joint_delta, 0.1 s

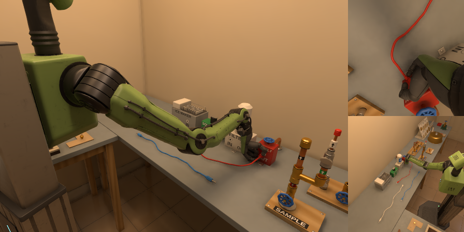R joints 39 29 56 -81 -106, 570 -549 43, 11 -89 -45, 13 46 -88, 11, tips 18 28 106, 18 65 107, 7 43 70, -10 42 60. Torso joints 662. Base. Camera -266 -587 567, 79 47 -40, 51 -86 0

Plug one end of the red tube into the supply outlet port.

R486502523486513499t499500500i500500500m500500504r500498506 B500500500
